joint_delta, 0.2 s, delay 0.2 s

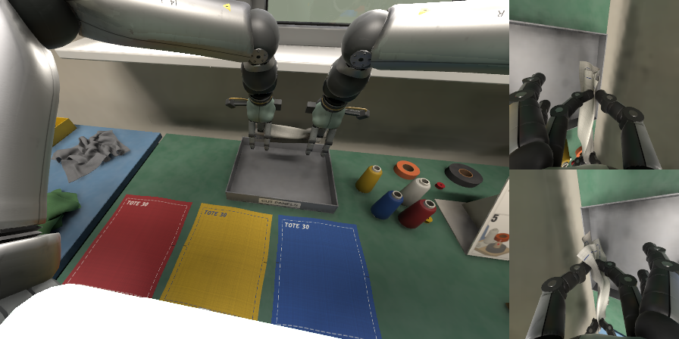R joints 124 23 -115 99 -67 1 -15, 646 -105 1013, 47 0 -88, -88 0 -47, 0, tips 0 -12 145, 23 78 145, 0 6 148, -23 78 145. L joints 125 17 -117 96 -65 4 -11, 648 71 1012, 47 1 -88, 88 1 47, 0, tips 0 10 146, 23 -78 145, 0 -7 148, -23 -78 145. Torso joints 647. Base. Camera 133 12 1372, 65 11 -75, 16 -99 0

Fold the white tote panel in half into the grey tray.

R466494483484534446491500t500523488i500500500m500463475r500500500 L466492483486530446495500t500473485i500500500m500538475r500499500 B500500500
